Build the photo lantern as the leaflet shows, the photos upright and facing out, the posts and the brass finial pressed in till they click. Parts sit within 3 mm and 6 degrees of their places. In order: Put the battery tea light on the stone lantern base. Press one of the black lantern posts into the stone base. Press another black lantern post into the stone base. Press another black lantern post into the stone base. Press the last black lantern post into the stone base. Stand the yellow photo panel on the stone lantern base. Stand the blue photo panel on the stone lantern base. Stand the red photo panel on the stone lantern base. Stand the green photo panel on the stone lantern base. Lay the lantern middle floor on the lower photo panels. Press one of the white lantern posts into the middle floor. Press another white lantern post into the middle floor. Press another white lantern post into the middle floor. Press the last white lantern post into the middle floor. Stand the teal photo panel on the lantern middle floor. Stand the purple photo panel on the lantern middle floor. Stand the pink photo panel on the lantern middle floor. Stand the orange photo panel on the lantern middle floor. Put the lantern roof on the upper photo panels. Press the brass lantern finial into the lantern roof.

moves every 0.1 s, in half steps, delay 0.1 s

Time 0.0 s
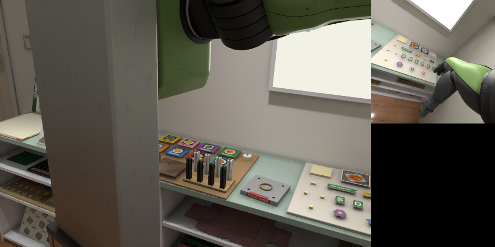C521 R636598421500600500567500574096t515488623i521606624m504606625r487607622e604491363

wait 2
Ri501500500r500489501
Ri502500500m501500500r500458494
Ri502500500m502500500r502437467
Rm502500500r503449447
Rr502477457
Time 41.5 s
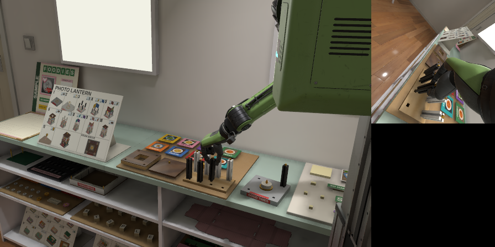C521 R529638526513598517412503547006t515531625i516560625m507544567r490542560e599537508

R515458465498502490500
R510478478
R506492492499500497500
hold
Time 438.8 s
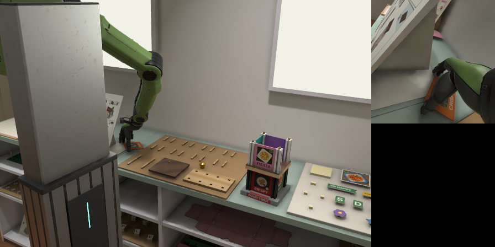C521 R432667618485599495456498590095t515492624i524602625m506602625r490540566e470562561

hold
Rt500505500i500495500m500496500
Rt500513500i500488500m500488500
Rt500513500i500488500
Rt499502500i499500500m500499500
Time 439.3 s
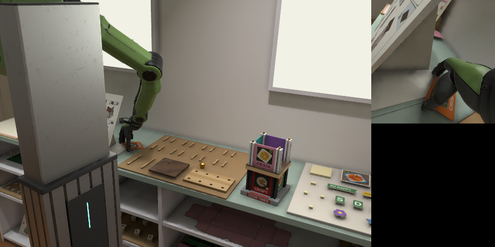C521 R432667618485599495456498590079t516500624i524591625m506597625r490540566e470562561

Rt499504501i500503500m500498500r500501498
Rr500500497
Rt500507501i500497500m500495500
Rr500500497
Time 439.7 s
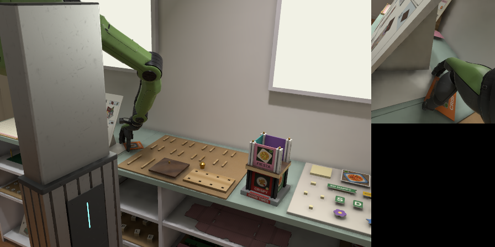C521 R432667618485599495456498590080t515500625i524593626m506598625r490540563e470562561

Rt501506500m500494500r500500497
hold
Rr500501498
hold
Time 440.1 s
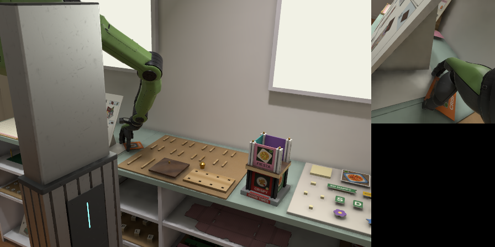C521 R432667618485599495456498590078t516501624i524591626m506597625r490540560e470562561

R502494500498500504500
R502488500497500510500
R504482500493500516500t499506500i500498500m500495500r500501499
R504478500491500521500t499506500m500496500
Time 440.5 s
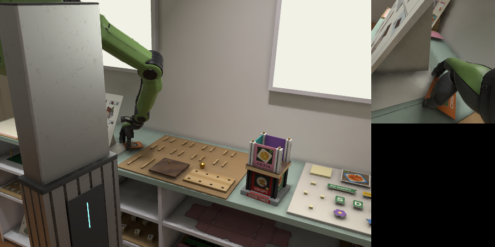C521 R432665618478597492456497590071t516505625i523591626m506592625r490542559e471560562

R504476502491500525500t499505500i500497500m500496500
R504478502491500523500t500498500r500498507
R502486502495500514500t500497500i500499500r500499506
Rr500499505
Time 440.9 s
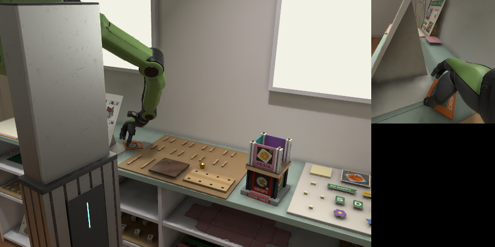C521 R432661618465593487456496590066t515507625i523588626m506589625r490541562e471559563

Rr500500502
R500500498
hold
R500500500
Rt500498500i499502500m500496499
Rt500493500i497508500m499479492
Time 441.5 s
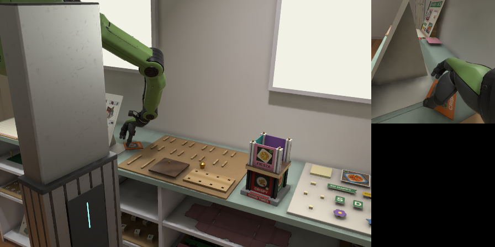C521 R432660618464592487456496590068t515505624i523588626m506588625r490540566e471559563

Rt500487500i495511500m499464475
Ri494514498m500462461
Rt500490499i494509498m500477461
Rt500494498i498505498
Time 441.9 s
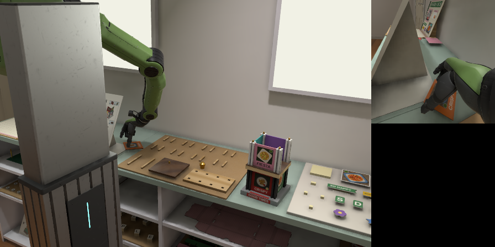C521 R432660618464592487456496590067t515492624i517604624m505545586r490540566e471559563

Ri498502500m501499490
Rm500500496
R500498500i499499501
R500490500i500499500e500490500
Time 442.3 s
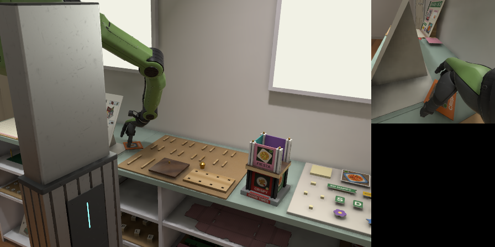C521 R432660618464592487456496590072t515488623i515605624m506544575r490540566e471559563

R500476500i500501500e500476500
R500466498i500501500e500466498
R500466498e500466498
R500478498e500480498
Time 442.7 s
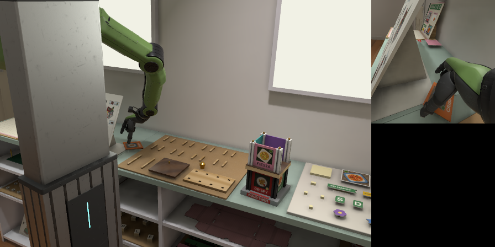C521 R432655618464592487456496590072t515488623i515606624m506544575r490540566e471554564

hold
hold
hold
hold
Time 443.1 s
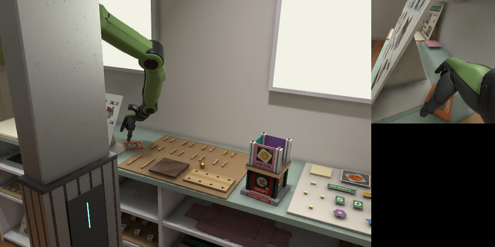C521 R432653618464592487456496590072t515488623i515605624m506544575r490540566e471552563

hold
R496510500503502490500t500506502i500496501
R494522502509504477500
R492528504510504471500i500496501
R494530504510506469500
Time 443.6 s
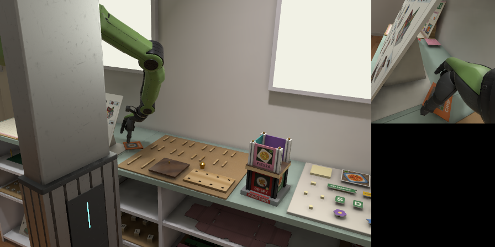C521 R432657619474596491458497590065t515493624i515601625m506544575r490540566e470553562

R494530504508508471500
R494526504507508476500
R496514502503506484500
hold
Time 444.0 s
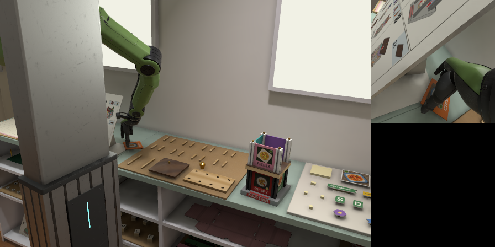C521 R432663620492600497462500593063t515494625i515600625m506544575r490540566e468558560

R500500500
hold
R502502500
R502510500500506502500
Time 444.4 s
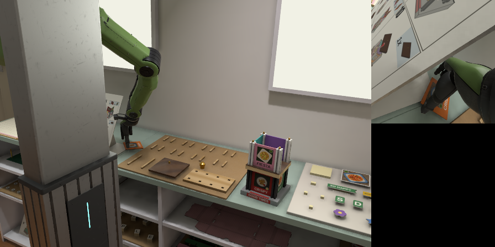C521 R432663620494600497463500593063t515494625i515600625m506544575r490540566e468558560

R500520502500512502500
R500522500500510502500
R500518500500506500500
R500510500500504500500
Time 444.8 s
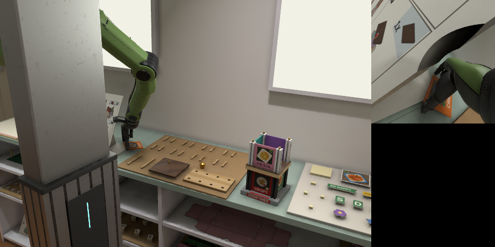C521 R432667620492600498469500595063t515494625i515600625m506544575r490540566e465562558

hold
R500500500
hold
Rt500503500i500495500
Rt500511500i500494500
Ri500495500
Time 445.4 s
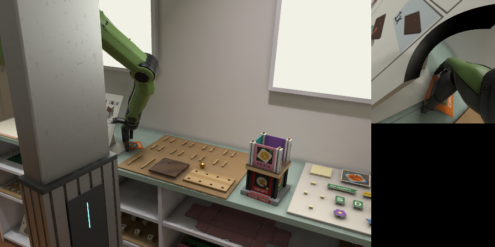C521 R432667620492600498470500595060t515495625i515597625m506544575r490540566e465563558

Rt500499500
Rt500497500i500496501m500500498r500500499
hold
Rt500503501i500496501m500500498r500500498
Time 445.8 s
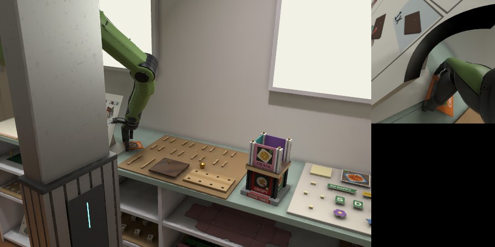C521 R432667620492600498470500595059t515496624i515595625m506544573r490540565e465563558

hold
Rm500500499
Rt500505500i500496500r500500499
Rt500506500m500500498r500500498
Ri500495500m500500498
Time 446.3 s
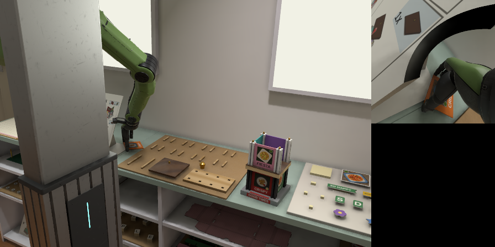C521 R432667620492600498470500595058t515497624i515595625m506544571r490540563e465563558

Ri500495501m501500497r500501498
hold
hold
hold
R500498500
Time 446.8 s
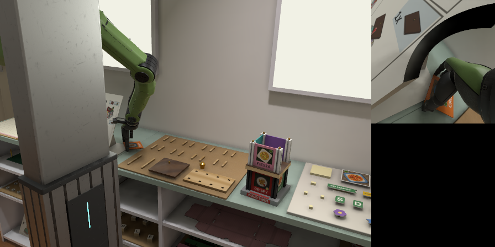C521 R432667620492600498470500595057t515497624i515595625m507544569r490541561e465563558

R500496500
hold
R500496500500500502500
R500494500
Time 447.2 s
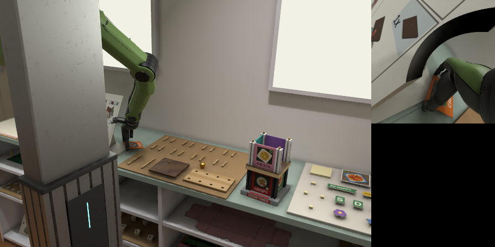C521 R432667620492600497470500595057t515497624i515595625m507544568r490541561e465562558

R502492500500500502500
R502492500498500504500
R502488500498500506500
R504486500498500506500
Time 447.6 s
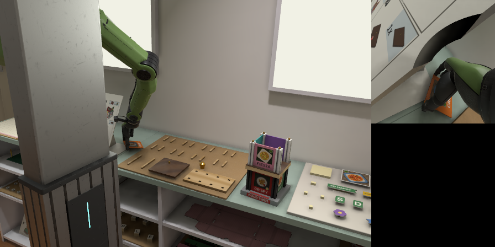C521 R432665620489599497470500595057t515497624i515595625m507544568r490541561e466560559

R506484502496500508500
R506484502497500510500
R506486502497500510500
R506488502496500508500
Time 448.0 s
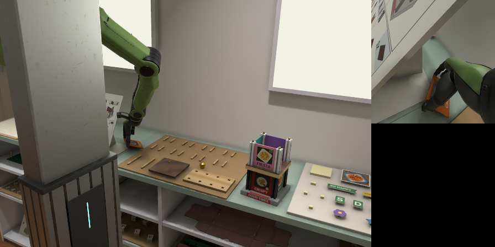C521 R433662620482598494470500595057t515497624i515595625m507544568r490541561e468557561

R506490502498500508500
R504492502498500506500
R502494500498500504500
hold
